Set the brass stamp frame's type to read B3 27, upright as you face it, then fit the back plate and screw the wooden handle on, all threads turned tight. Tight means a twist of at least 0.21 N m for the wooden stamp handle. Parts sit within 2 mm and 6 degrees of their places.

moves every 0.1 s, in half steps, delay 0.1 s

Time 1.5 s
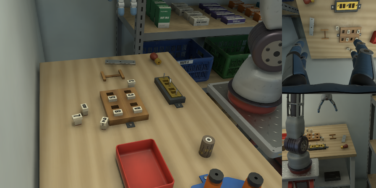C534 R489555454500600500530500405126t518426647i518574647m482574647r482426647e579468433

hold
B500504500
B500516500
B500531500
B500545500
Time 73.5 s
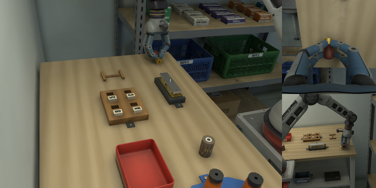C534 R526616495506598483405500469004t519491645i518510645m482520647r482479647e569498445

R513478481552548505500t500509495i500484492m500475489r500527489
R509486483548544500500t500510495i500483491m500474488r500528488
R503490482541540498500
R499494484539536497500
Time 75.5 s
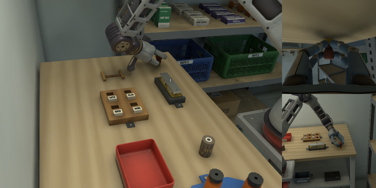C534 R525616485558556559429500570003t519491644i518510644m482520647r482479647e542506422

Rt500498500i500502500
R501500502497500503500t500498500i500502500m500501500r500499500
R500498500490500509500t500496500i500504500m500503500r500497500
R500494500480500518500t500489501i500511501m500508499r500493499
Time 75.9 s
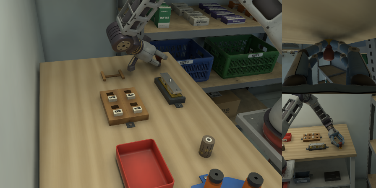C534 R525617485557558558429500570006t519489644i518511644m482521647r482477647e542506422

R500490500467500531500t500487502i500513502m500508500r500493500
R500488500456500542500t500489502i500511502m500504500r500496500
R502484501450500550500i500507501r500499500
R502484501449500553500t500497501m500498500r500502500
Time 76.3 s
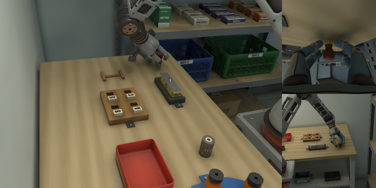C534 R525616485544579543429501571031t519476646i518523646m482529647r482471647e552496424

R503484503450500550500
R504488505453500545500m500499500r500502500
R502490506463500536500
R501494504476498526500
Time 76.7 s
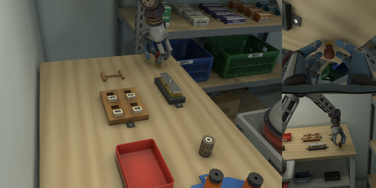C534 R525613484512599511429500571037t519474647i518526646m482527647r482472647e569488429

R501498502488498514500
hold
hold
hold
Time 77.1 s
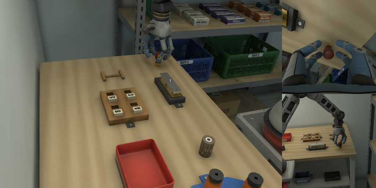C534 R525613484500600500429500570037t519474647i518527646m482527647r482473647e573487432

R499500498t500502500i500499500m500498500r500502500
R498500494t500505500i500496500m500495500r500505500
R496498495t500505500r500505500
R496498495t500505500i500496500m500495500r500505500
Rt500504500i500496500m500495500r500505500
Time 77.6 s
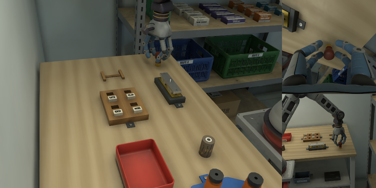C534 R524613484500600500429500570030t519478647i518524646m482523646r482476647e573487432

Ri500496500r500501500
Rt500503499i500497499m500495499r500505498
Rt500507497i500490497m500488496r500513495
Rt500511495i500484494m500482493r500520492
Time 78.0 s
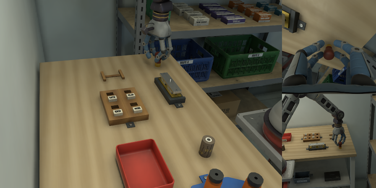C534 R524612483500600500429500570022t519482647i518520646m482521647r482477647e573487432

R500498500i500487495m500483493r500518493
R500482500t500494503i500506503m500498500r500503501
R500462500m500498500
R499434498m500497500
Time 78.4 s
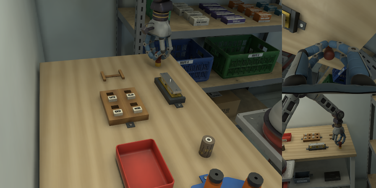C534 R524611483500600500429500570002t519490643i518508642m482521646r482479646e573486431

R502416493500494500500r500505500
R508420471500470500500m500495499r500506498
R515440445500442500500m500494499r500507498
R520468425499422498500
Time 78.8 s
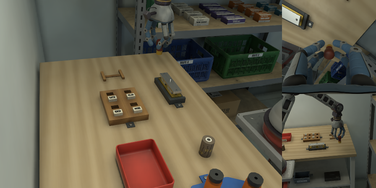C534 R525595479500600500420499559020t519482647i518518646m482522647r482479648e581478421

R524488418499412498500m500493498r500507498
R525500417499408498500m500492498
R526500419500408500500r500508497
R525502422500408500500m500491498
